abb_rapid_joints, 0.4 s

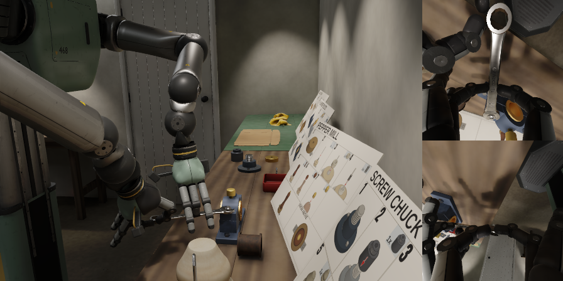R joints 72 61 -119 116 -23 -3 -70, 384 -152 76, 7 59 -81, -93 -25 -27, 4, tips 0 -12 129, 23 102 129, 0 10 130, -23 101 131. L joints 78 -3 -109 81 -66 -15 110, 463 -94 77, 10 -5 -99, -44 89 -9, 11, tips 0 16 129, 23 -78 145, 0 -13 132, -23 -78 145. Torso joints 916. Base. Camera 676 -868 435, -20 96 -21, 98 19 -4
T_ROB_R: MoveAbsJ [72.5,61.4,-119.0,116.0,-22.6,-2.7,-69.5], vmax, fine, tool0;
T_ROB_R: g_MoveTo 3.7;
T_ROB_R: Set_thumb [0.0,-11.9,128.8];
T_ROB_R: Set_index [23.0,102.4,129.5];
T_ROB_R: Set_middle [0.0,9.6,130.1];
T_ROB_R: Set_ring [-23.0,100.7,130.9];
T_ROB_L: MoveAbsJ [77.8,-3.2,-109.1,80.7,-66.4,-14.7,110.0], vmax, fine, tool0;
T_ROB_L: g_MoveTo 11.2;
T_ROB_L: Set_thumb [0.0,15.9,128.8];
T_ROB_L: Set_index [23.0,-77.9,144.7];
T_ROB_L: Set_middle [0.0,-13.0,132.0];
T_ROB_L: Set_ring [-23.0,-77.7,145.4];
Set_torso [915.5];
Set_base [0.0,0.0,0.0];

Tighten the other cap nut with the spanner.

T_ROB_R: MoveAbsJ [70.6,60.9,-118.6,118.5,-20.4,-7.8,-66.5], vmax, fine, tool0;
T_ROB_R: g_MoveTo 7.2;
T_ROB_R: Set_thumb [0.0,-11.7,128.8];
T_ROB_R: Set_index [23.0,102.6,129.3];
T_ROB_R: Set_middle [0.0,13.1,132.9];
T_ROB_R: Set_ring [-23.0,103.6,128.0];
T_ROB_L: MoveAbsJ [78.4,-2.0,-109.9,82.8,-65.5,-14.5,107.2], vmax, fine, tool0;
T_ROB_L: g_MoveTo 0.0;
T_ROB_L: Set_thumb [0.0,8.6,124.3];
T_ROB_L: Set_index [23.0,-77.8,144.7];
T_ROB_L: Set_middle [0.0,1.3,123.5];
T_ROB_L: Set_ring [-23.0,-77.9,145.0];
Set_base [0.0,0.1,0.0];
